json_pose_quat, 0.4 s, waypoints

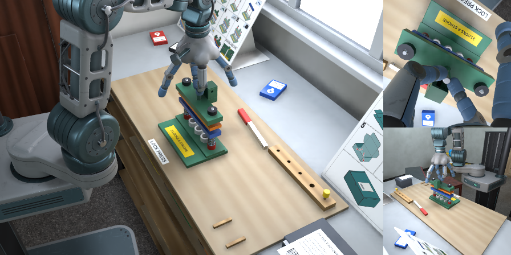R 483 55 194, 1 -1 -100, 8 100 -1, 7, tips 0 -13 157, 98 0 156, 0 13 157, -97 0 156. Base. Camera 217 -793 826, 21 72 -66, 96 -29 -2
{"arm": {"position": [0.483, 0.055, 0.194], "rotation": [0.003, 0.040, 0.999, -0.004], "gripper": 0.007, "thumb": [0.000, -0.013, 0.157], "index": [0.098, 0.000, 0.156], "middle": [0.000, 0.013, 0.157], "ring": [-0.097, 0.000, 0.156]}, "base": [0.000, 0.000, 0.000]}

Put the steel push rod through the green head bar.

{"arm": {"position": [0.484, 0.056, 0.185], "gripper": 0.000, "thumb": [0.000, -0.004, 0.153], "middle": [0.000, -0.002, 0.149]}}
